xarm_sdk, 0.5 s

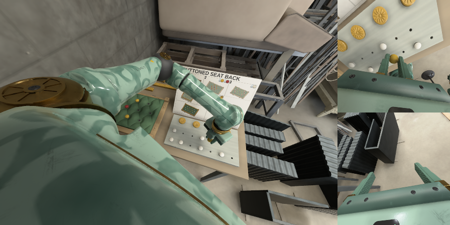R 77 -501 655, 64 -37 -68, -65 -74 -21, 110. L 386 45 951, 1 0 -100, -30 -95 0, 23. Base. Head 43 54. Camera 86 49 1480, 43 40 -81, 68 -73 0
right.set_servo_cartesian([77.4, -500.6, 655.1, -163.0, -45.1, -53.4])
right.set_gripper_position(850)
left.set_servo_cartesian([386.3, 45.3, 951.5, -179.8, -0.4, -17.7])
left.set_gripper_position(181)
base.move(0.0, 0.0, 0.0)
head.move(42.8, 54.4)

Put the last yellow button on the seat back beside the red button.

right.set_servo_cartesian([77.3, -500.6, 655.0, -163.1, -45.1, -53.4])
left.set_servo_cartesian([357.8, 168.4, 950.6, -179.6, 0.0, -17.8])
left.set_gripper_position(0)
base.move(0.0, 0.1, 0.0)
